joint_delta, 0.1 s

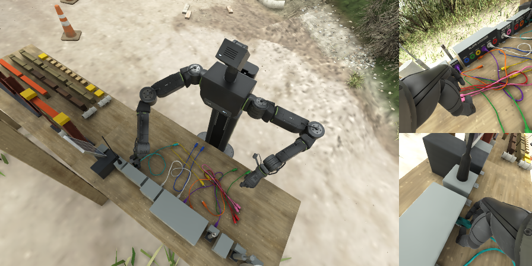R joints 83 30 -111 67 70 -66 149, 643 -230 37, 32 34 -88, -4 -93 -37, 11, tips 14 23 90, 14 57 92, 5 37 62, -8 33 55, -18 33 49. L joints 97 104 -107 129 80 -43 27, 391 350 171, -2 -26 -97, -100 9 -1, 16, tips 14 -20 90, 14 -59 91, 5 -36 62, -9 -34 56, -18 -33 50. Torso joints 752. Base. Camera 846 255 1182, -48 -23 -85, -55 83 9

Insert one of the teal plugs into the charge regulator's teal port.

R518517503537500481510501t500499500i500500500m500500501r500500500l501500500 L500501500501500500500501t500500500i500500500m500500500r500500499l501500499
